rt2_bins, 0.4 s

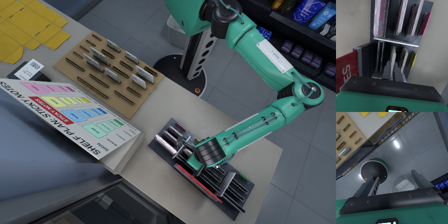R 378 -439 340, 0 0 -100, 0 -100 0, 110. L 426 646 95, 0 0 -100, -94 -33 0, 7. Base. Camera 591 595 795, -23 -24 -94, -86 51 8

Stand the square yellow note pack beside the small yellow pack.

0 128 128 128 128 128 128 0 129 128 128 128 128 128 205 128 128 128
